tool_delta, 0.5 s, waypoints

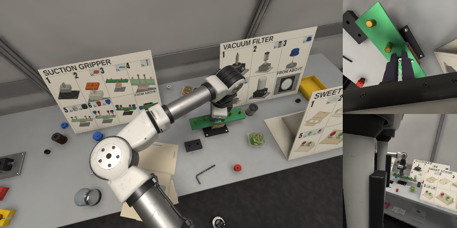R 150 559 296, -1 100 0, 13 0 99, 9. Base. Camera 655, -3 87 49, 100 4 0

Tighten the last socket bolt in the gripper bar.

R499503500500500559515 B500500500
